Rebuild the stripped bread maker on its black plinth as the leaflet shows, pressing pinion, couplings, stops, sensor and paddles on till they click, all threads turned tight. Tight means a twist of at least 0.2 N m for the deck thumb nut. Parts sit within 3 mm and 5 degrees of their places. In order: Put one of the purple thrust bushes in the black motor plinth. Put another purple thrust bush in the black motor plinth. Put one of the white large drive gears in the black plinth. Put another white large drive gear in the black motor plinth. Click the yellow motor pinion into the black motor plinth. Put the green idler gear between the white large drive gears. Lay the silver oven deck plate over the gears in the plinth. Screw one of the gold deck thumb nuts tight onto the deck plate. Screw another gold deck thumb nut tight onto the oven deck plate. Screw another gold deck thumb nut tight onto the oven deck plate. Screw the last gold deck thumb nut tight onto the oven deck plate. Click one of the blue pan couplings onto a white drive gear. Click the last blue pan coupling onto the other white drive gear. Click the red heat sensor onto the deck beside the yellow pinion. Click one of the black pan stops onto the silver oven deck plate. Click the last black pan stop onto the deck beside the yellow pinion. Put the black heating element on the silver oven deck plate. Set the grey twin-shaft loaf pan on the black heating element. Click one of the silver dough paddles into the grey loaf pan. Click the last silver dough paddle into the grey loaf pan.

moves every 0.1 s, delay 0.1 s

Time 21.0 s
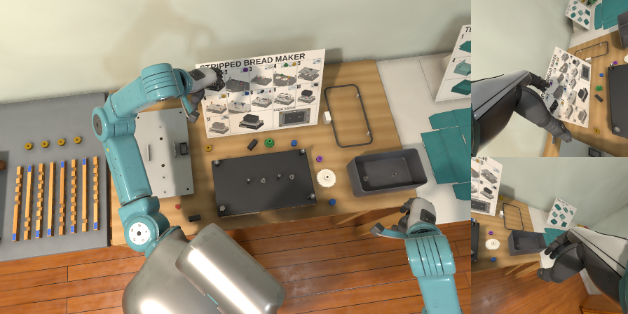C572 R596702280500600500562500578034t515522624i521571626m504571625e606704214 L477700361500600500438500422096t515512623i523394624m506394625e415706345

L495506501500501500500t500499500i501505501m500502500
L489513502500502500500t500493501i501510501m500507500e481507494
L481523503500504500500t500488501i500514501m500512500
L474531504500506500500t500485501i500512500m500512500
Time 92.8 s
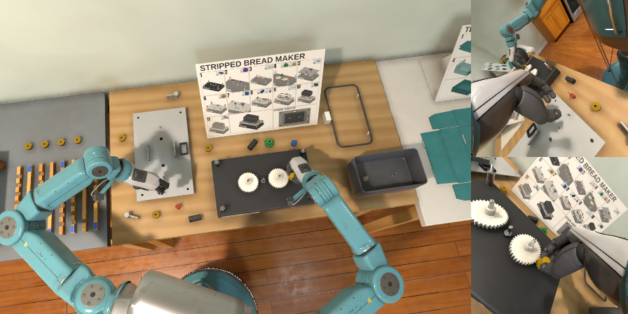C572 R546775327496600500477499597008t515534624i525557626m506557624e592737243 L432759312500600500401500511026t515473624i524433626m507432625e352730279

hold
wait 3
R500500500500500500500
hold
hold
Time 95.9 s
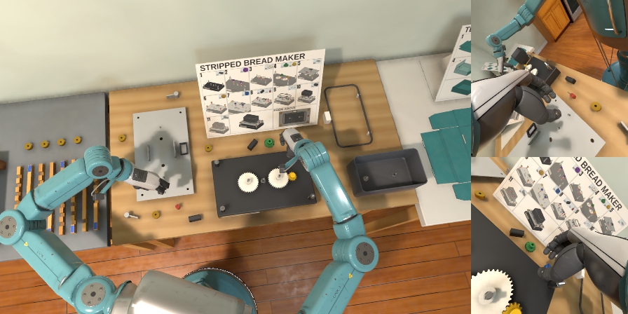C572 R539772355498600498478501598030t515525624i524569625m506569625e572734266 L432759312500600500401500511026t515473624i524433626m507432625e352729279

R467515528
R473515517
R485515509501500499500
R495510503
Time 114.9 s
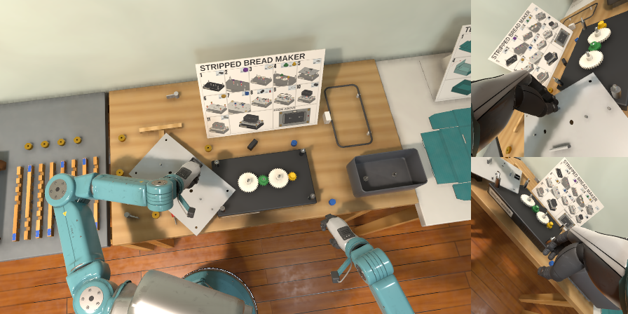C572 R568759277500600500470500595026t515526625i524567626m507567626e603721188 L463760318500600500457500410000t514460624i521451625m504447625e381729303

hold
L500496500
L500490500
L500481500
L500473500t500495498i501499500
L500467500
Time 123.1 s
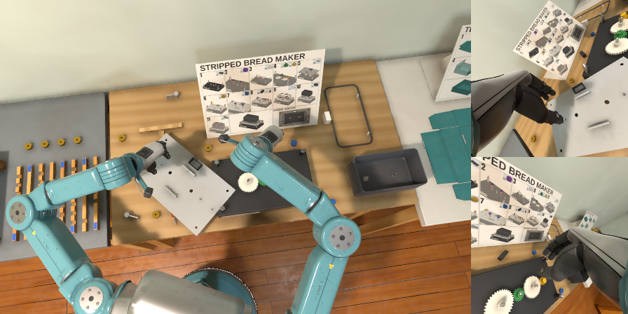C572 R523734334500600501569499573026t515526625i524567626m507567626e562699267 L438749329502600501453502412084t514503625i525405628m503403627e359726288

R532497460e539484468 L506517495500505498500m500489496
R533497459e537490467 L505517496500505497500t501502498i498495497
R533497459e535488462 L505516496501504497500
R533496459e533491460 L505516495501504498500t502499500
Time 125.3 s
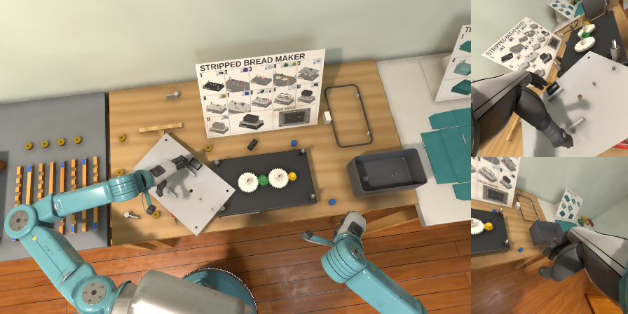C572 R568729277500600500569500573026t515526625i524567626m507567626e602705212 L446771323512599501436509424096t515519619i521388620m504387622e355735282

L503522501
L503523501
L503519501
L501512500
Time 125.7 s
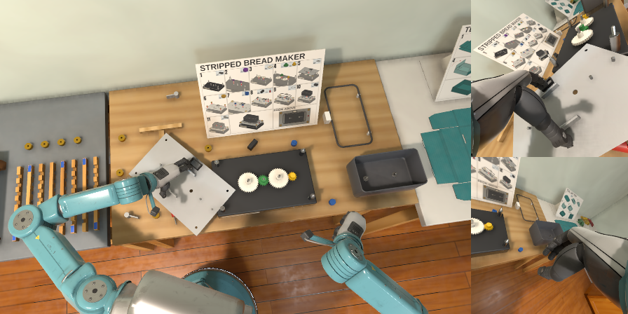C572 R568729277500600500569500573026t515526625i524567626m507567626e602705212 L447780324513599502436510424096t515519619i521388620m504387622e355738282

L500505500
hold
hold
Lt500495503i500503502m500505503
hold
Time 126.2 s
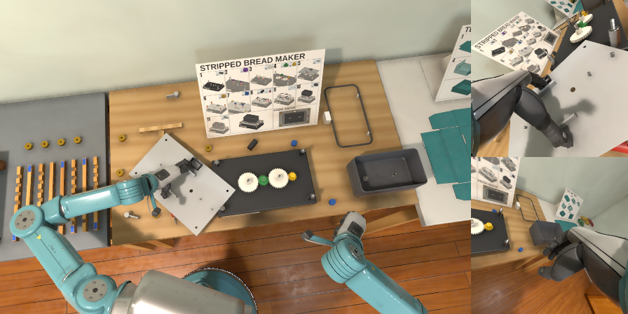C572 R568729277500600500569500573026t515526625i524567626m507567626e602705212 L447782324513599502436510424096t515518620i521388620m504388622e355739282

Lt500495503i500504503m500505503
Lt500495502i500504502m500505501
Lt500494502i500506503m500501500
Li500501501
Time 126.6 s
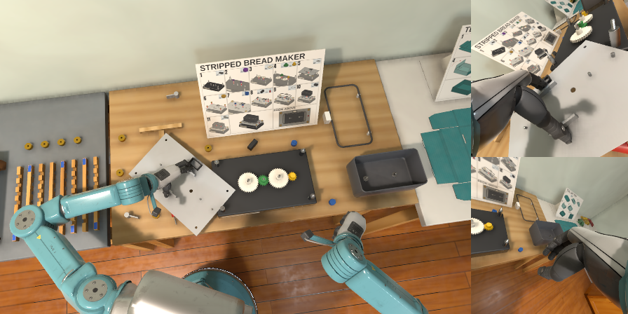C572 R568729277500600500569500573026t515526625i524567626m507567626e602705212 L447782324513599502436510424096t515512623i521392623m504393625e355739282

hold
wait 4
Lt500495502i500508503m500503501
Lt501474503i500521505m500510501
Lt502454500i499534505m500517501
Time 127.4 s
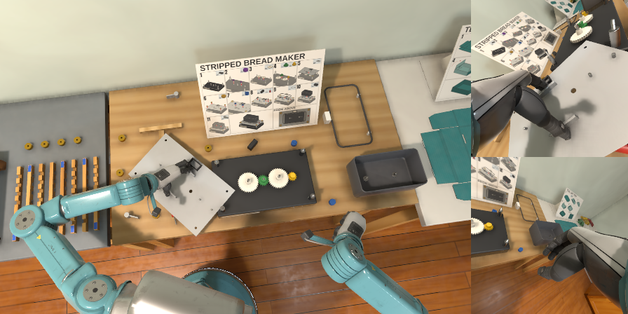C572 R568729277500600500569500573026t515526625i524567626m507567626e602705212 L447782324513599502436510424096t515508624i521394624m504394625e355739282

Lt502448498i499536505m500517501
L500502499
Li499534504
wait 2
L500500500500500500500
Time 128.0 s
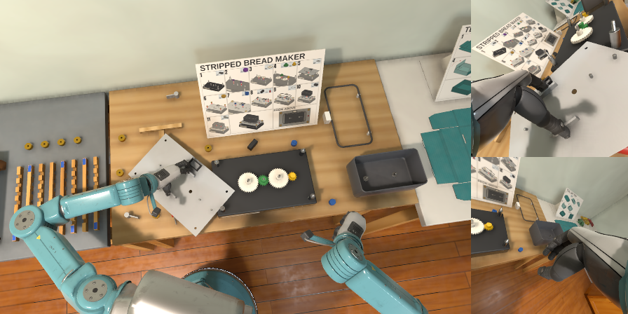C572 R568729277500600500569500573026t515526625i524567626m507567626e602705212 L447781324514599503436512424095t515508624i521397625m504397626e355739281

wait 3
Lt501468502i500519504m500508500
Lt500495501i500503501m500501500
Lt500501500i500499500m500499500
Li500498499m500498500
Lt501500500i500497499m500498500
Lt500501500i500497499m500497500
Lt500507497i500492496m500493497
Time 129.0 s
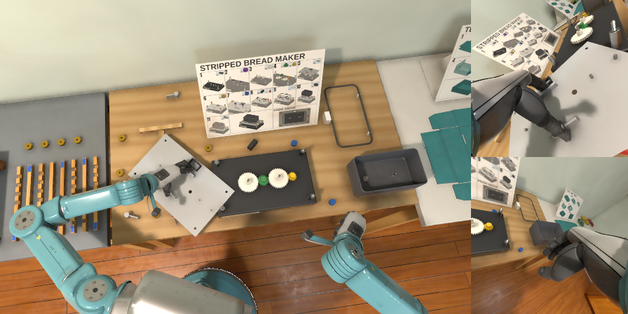C572 R568729277500600500569500573026t515526625i524567626m507567626e602705212 L447781324514599503436511424096t515511623i521394624m504395626e355739281

Lt501509495i500491495m500493496
Lt501507496i500495497
Lm501495498
Lt500501500
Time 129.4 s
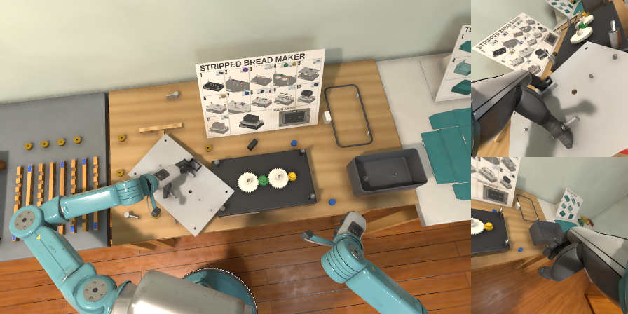C572 R568729277500600500569500573026t515526625i524567626m507567626e602705212 L447781324514599503436511424096t515520619i521390623m504390622e355739281

Li501497498m501496499
Lt500500499i501497498m500495499
Lt500499500i500496498
hold
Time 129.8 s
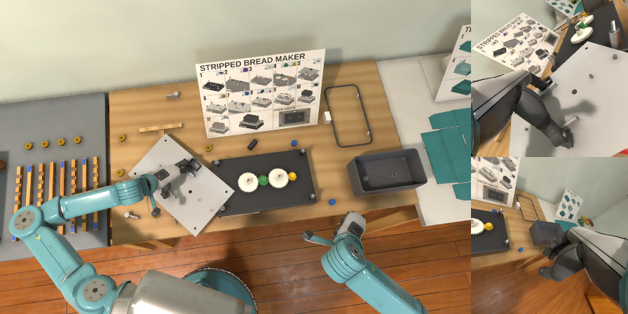C572 R568729277500600500569500573026t515526625i524567626m507567626e602705212 L447781324514599503436511424096t515519620i521391623m504388622e355739281

Li500496497m500495498
L500501500
L500502499499500501500m500494499
L499503498m500495499
L499503498
L499503498i501496497
L499502499i501496496
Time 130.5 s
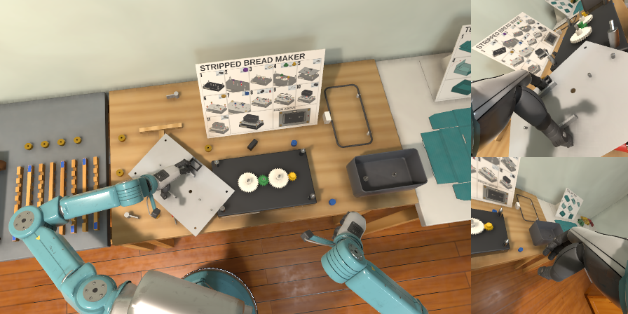C572 R568729277500600500569500573026t515526625i524567626m507567626e602705212 L447781323513599503436511424096t515519620i521390622m504385621e355739281

Li501496495m500498500
Li500498497m500499501
Li500499500m500500501
Lm500501501
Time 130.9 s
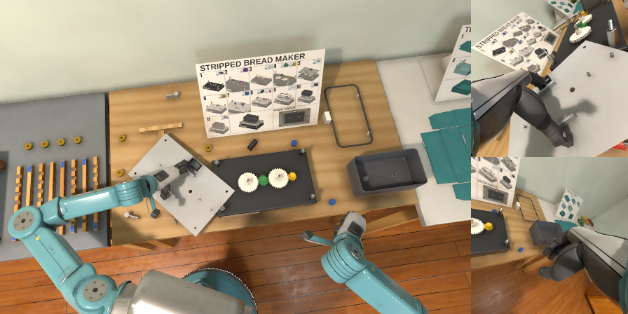C572 R568729277500600500569500573026t515526625i524567626m507567626e602705212 L446782323513599503436511424096t515519619i521386619m504384621e354739281

Lm500501500
Lt500498501i500501501m500504502
Lt500495503i500505503m500507503
Li500506503m500507503
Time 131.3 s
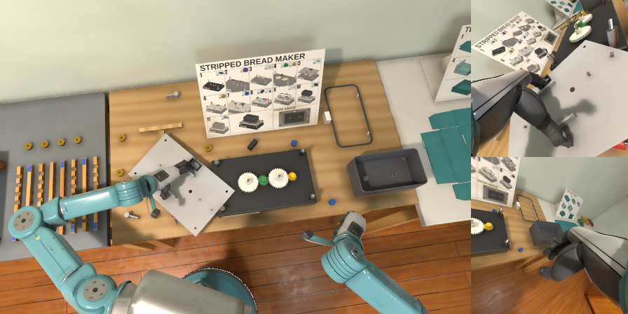C572 R568729277500600500569500573026t515526625i524567626m507567626e602705212 L446782323513599502436510424096t515518620i521387620m504387623e355739281

Lt500495503i500507504m500507502
Lt500494502i500501500m500501500
Lt500494502
hold
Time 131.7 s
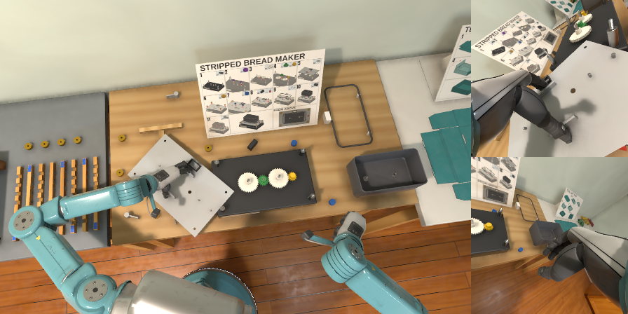C572 R568729277500600500569500573026t515526625i524567626m507567626e602705212 L447782323513599502436510424096t515511623i521392623m504393625e355739281

hold
Lt500497501i500499500
Lt500495501
Lt500497501
Lt500485503i499509503m500506501
Lt501464502i499522504m500513501
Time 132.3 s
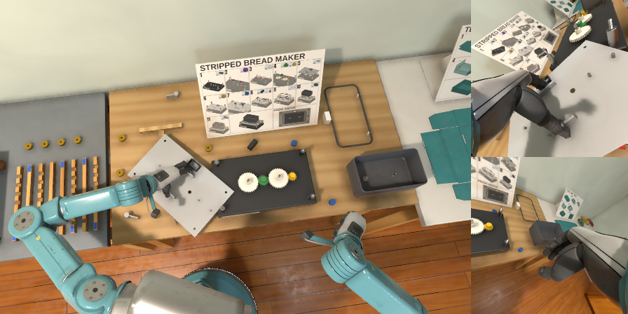C572 R568729277500600500569500573026t515526625i524567626m507567626e602705212 L446782323513599502436510424096t515507625i521390622m504392624e355739281

Lt502445497i499534504m500520501
Lt502445496
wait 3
L500497501
L499494501
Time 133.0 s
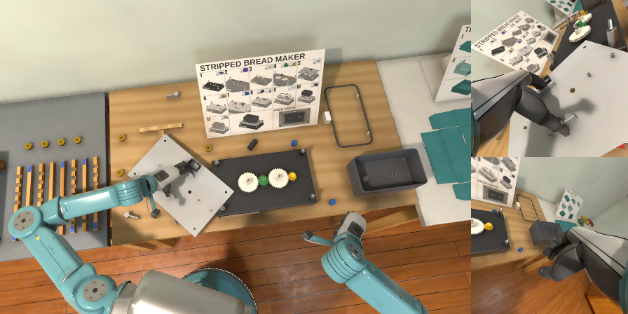C572 R568729277500600500569500573026t515526625i524567626m507567626e602705212 L446782322513599502436509424095t515504625i521394623m504393624e355739281

L498487501
R500500499 L497481501501500501500
L498477501500500502500
L499474501499500503500
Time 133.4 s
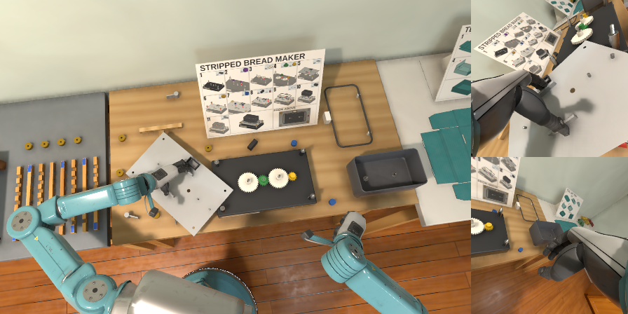C572 R568729277500600500569500573026t515526625i524567626m507567626e602705212 L445777323511599502436509424095t515503625i521394623m504393624e354736281

L500472501500500504500
L500473500500500505500
L501475499499500505500
L501478500499500505500
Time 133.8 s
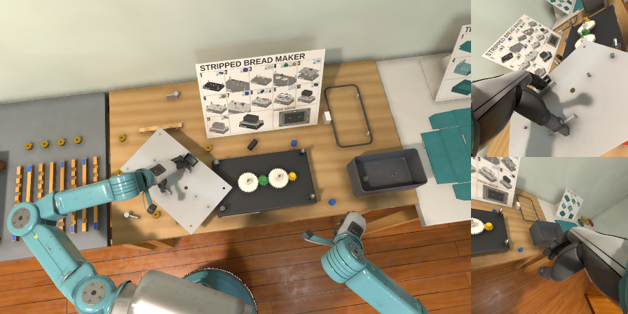C572 R568729277500600500569500573026t515526625i524567626m507567626e602705212 L445766323505600501435504424095t515503625i521394623m504393624e358733286

L501482500500500504500
L500487500500500502500
L500492500500500501500
hold
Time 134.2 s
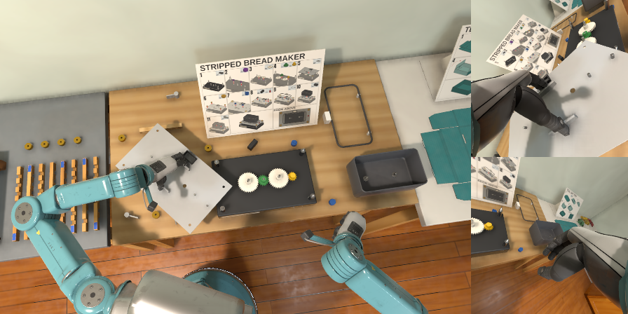C572 R568729277500600500569500573026t515526625i524567626m507567626e602705212 L445760323501600500435501424095t515503625i521394623m504393624e360731288

hold
hold
hold
hold
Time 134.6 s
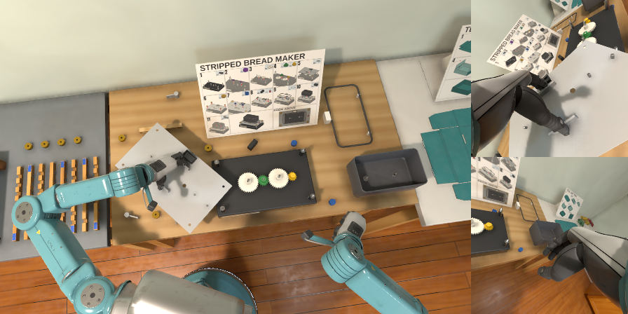C572 R568729277500600500569500573026t515526625i524567626m507567626e602705212 L445760323500600500435500424094t515503625i521394623m504393624e360731288

hold
hold
hold
hold
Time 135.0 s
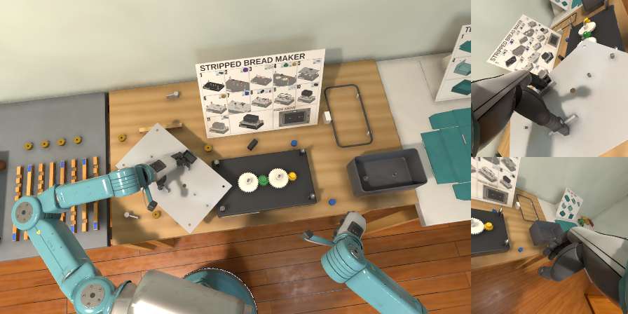C572 R568729277500600500569500573026t515526625i524567626m507567626e602705212 L445760323500600500435500424094t515503626i521394623m504393624e360731288

Lt503450494i499532504m500521501
L500502500t505465475i500536488m500534493
Lt505470477i500538485m501537492
Lt497514507i501505500m500497501
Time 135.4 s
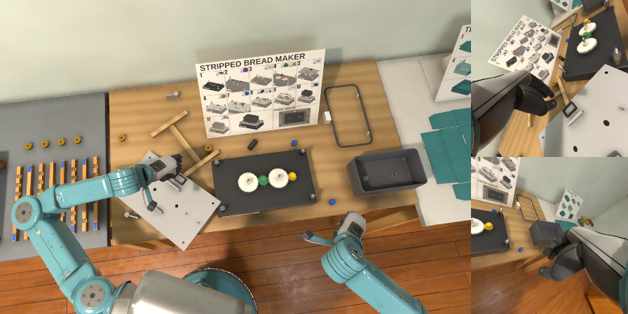C572 R568729277500600500569500573026t515526625i524567626m507567626e602705212 L445760323500600500435501424000t518443615i521437624m504430623e360731288

Lt497520510i501499502m500486504
Lt498517509i502501502m499490504
Lt499505503i501505500m500504500
Lt500498501m500505500
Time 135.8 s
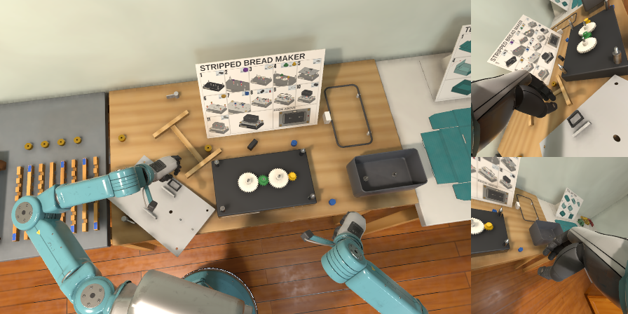C572 R568729277500600500569500573026t515526625i524567626m507567626e602705212 L445760323500600500435500424013t515460624i521438626m504427625e360731288

Li500507500m500505500
Li500505500m500505500
Li500506500m500505500
Li500505500m500505500 B499499500
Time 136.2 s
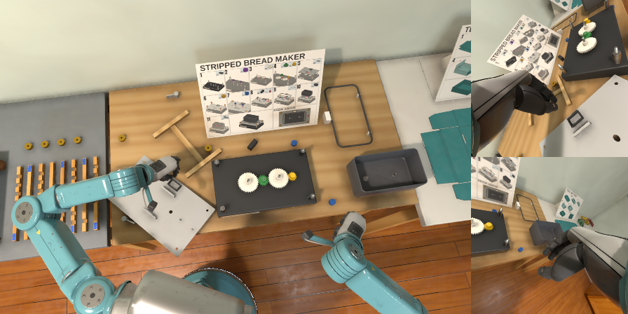C572 R568729277500600500569500573026t515526625i524567626m507567626e602705212 L445760323500600500435500424003t515457625i521445626m504433625e360731288

Lm500505500 B493493500
Lm500505500 B500500500
Lm500505500
Lm500505500
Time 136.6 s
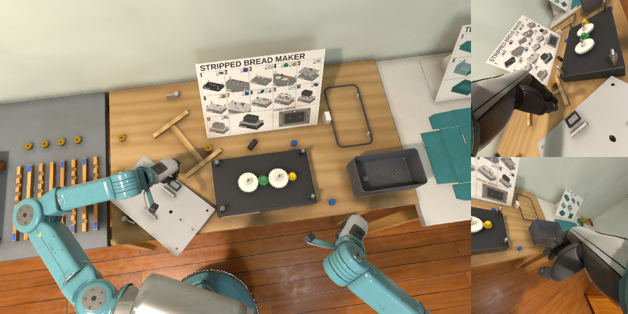C572 R569729275500600500569500573026t515526625i524567626m507567626e602705211 L446759321500600501435501424000t515458625i521448626m504439625e360731288

Lm500505500
Lm500505500
Lm500505500
Lt501495498i499505498m500501499
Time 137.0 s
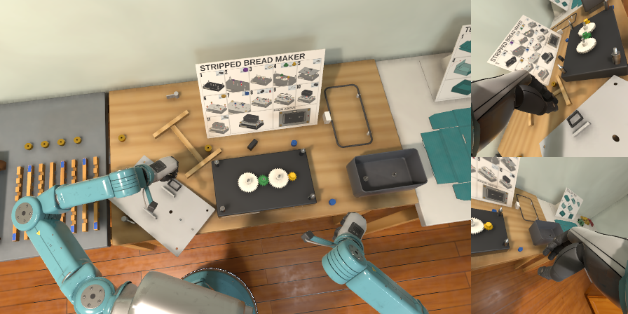C572 R568729276500600500569500573026t515526625i524567626m507567626e602705211 L445760323500600501435501424000t515458625i521448626m504446625e360731288

Lt503478490i498515493m500506496
Lt505463479i497525486m501510493
Lt508455469i497532480m501514492
Lt509458470m501512493
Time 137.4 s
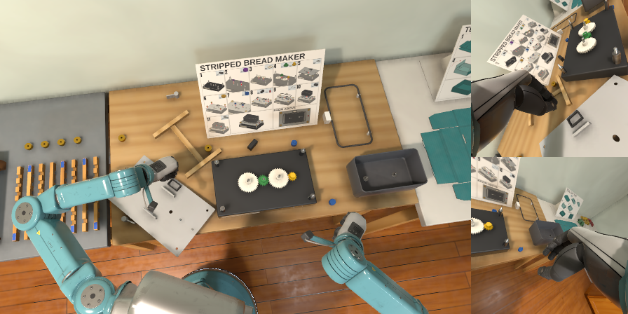C572 R568729276500600500569500573026t515526625i524567626m507567626e602705212 L445760323500600500435500424000t513454623i521450625m505448623e360731288

Lt508461471i497529481
Lt508466474i498523485m502512494
Lt507471477i499520486
Lt507472479i499519486m503511494
Lt506476483i500517488m503510495 B499499500
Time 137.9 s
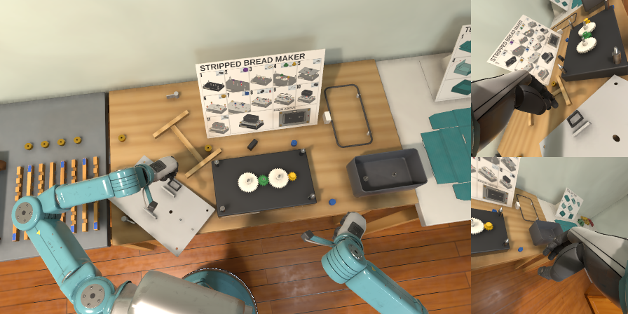C572 R568729277500600500569500573026t515526625i524567626m507567626e602705212 L445760323500600500435500424000t512444618i520458621m501449623e360731288

Lt504482489i501512491m503507496 B492492500
Lt503488494i502507494m502505497 B480481500
Lt502494499i504503498m502503499 B470470501
Lt501501502i506499502m502502500 B464464501
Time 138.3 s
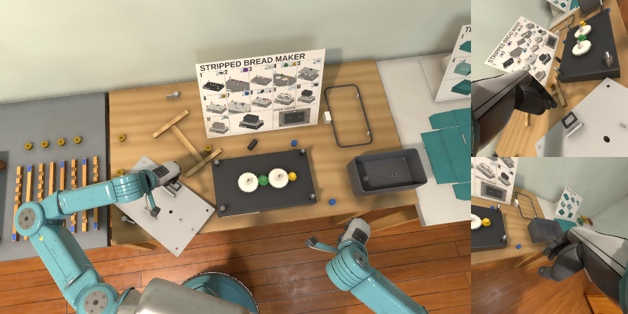C572 R573729268500600499569500573026t515526625i524567626m507567626e607705203 L450760314500600500435500424000t511444619i519457619m501447624e365731279

Lt499509504i506494504m502499501 B464464501
Lt497513505i502493504 B469469500
B478478500
Lt496510503 B489490500
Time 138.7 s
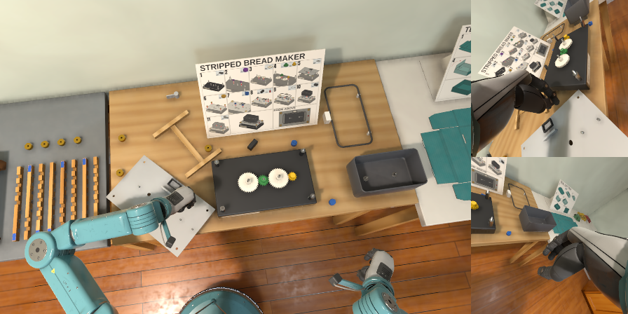C572 R583729250500600500568500573026t515526625i524567626m507567626e617705186 L460760297500600501435501424000t514446621i525452624m503447625e375731262

hold
hold
Lt496509503
Lm500498501
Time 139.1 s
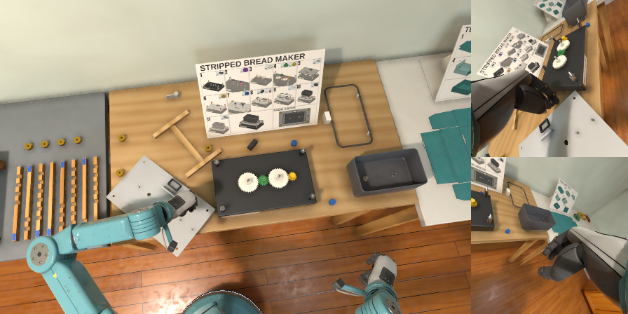C572 R583729251500600500568500573026t515526625i524567626m507567626e617705186 L460760297500600500435500424000t514447620i525451624m503447625e375731262

Lt496509503i501498501
hold
hold
Li501498500
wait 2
L494502502t496513504i501495502m499495502
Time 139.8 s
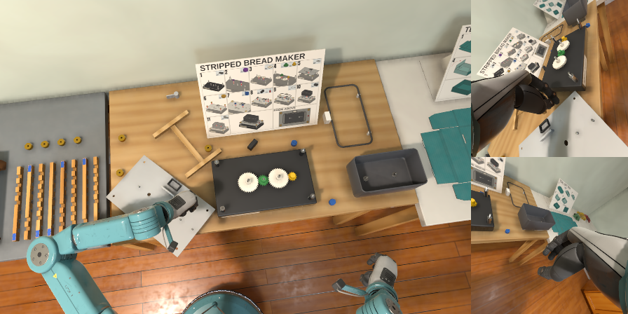C572 R583729251500600500568500573026t515526625i524567626m507567626e617705186 L460760297500600500435500424000t514447621i525451624m503447625e375731262

L487504503499499499500t495535507i504479505m497475504
L482506504t494561501i504452502m499449500
L481507505t497563493i499438491m500443492
L481507505499499499500t500547489i495453489m503461490
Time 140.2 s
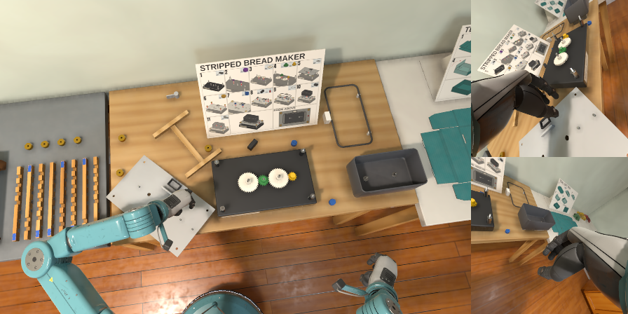C572 R583729250500600500568500573026t515526625i524567626m507567626e617705186 L455762298501600499436500423062t508491627i530417629m501410629e370731256

L480507505t501524492m502481492
L480507505499499499500t502509496i496493496m502494497
L480507505499499499500
L480507505499499499500t502501499
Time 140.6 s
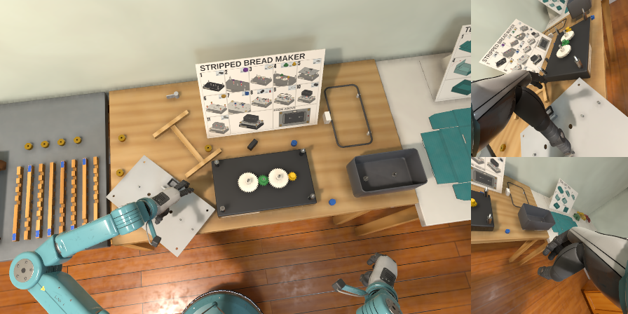C572 R583729250500600500568500573026t515526625i524567626m507567626e617705186 L446765300503600498437500422096t510524617i524382618m503382619e365730250

L480507505499499499500t501499500i499500500
L480507506t502499500i499501500m500500499
L480507505499499499500t504499500i499501500
L480507505
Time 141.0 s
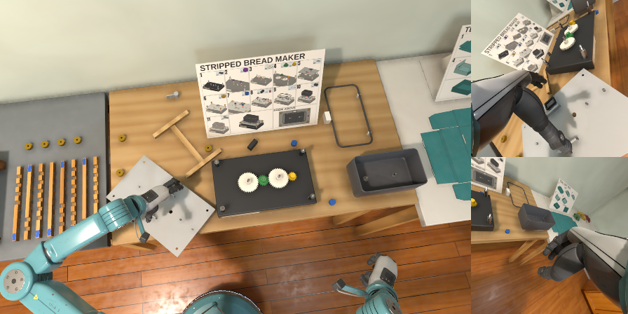C572 R583729250500600500568500573026t515526625i524567626m507567626e617705186 L438768303504600497438500422096t512524617i523383617m504382619e361728243

L480507505499499499500i499500500m500501500
L482510505499499499500
L484512504500499499500
L490515502
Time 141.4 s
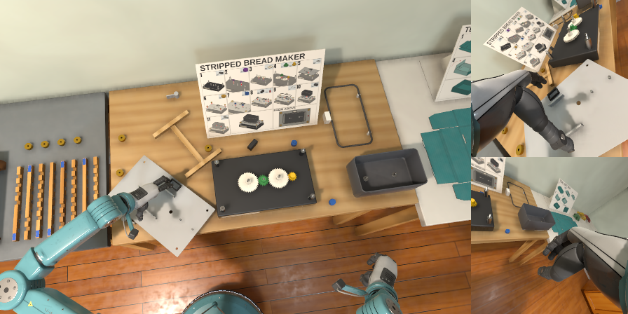C572 R583729250500600500568500573026t515526625i524567626m507567626e617705186 L430771305506600496439500421096t515524617i522383617m504383619e359727239

L496514501
L499510500
hold
L500500500
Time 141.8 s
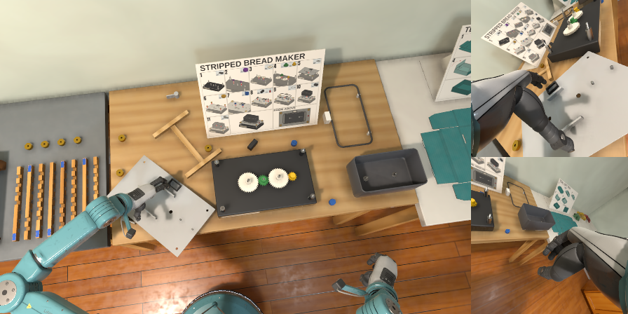C572 R583729251500600500568500573026t515526625i524567626m507567626e617705186 L428776305506600496439500421096t515524617i522383617m504383619e358727238

hold
hold
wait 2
L501507501499500500500
L501515501498500500500
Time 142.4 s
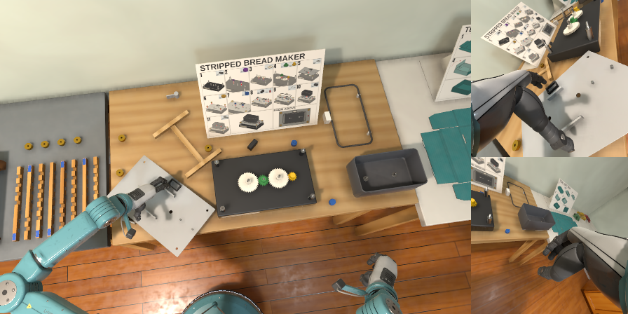C572 R583729250500600500568500573026t515526625i524567626m507567626e617705186 L428777305506600496439500421096t515524617i522383617m504383619e358728238

L501522500
L501523499
L501518499
L501511500
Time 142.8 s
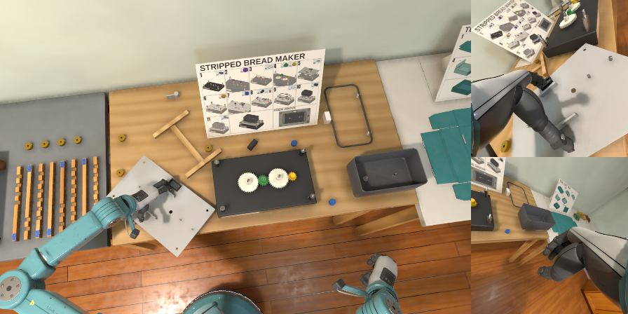C572 R583729250500600500568500573026t515526625i524567626m507567626e617705186 L429786305506600494439499421096t515524617i522383617m504383619e359730239

hold
L500502500
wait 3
Lt500495502i500505503m500505503
hold
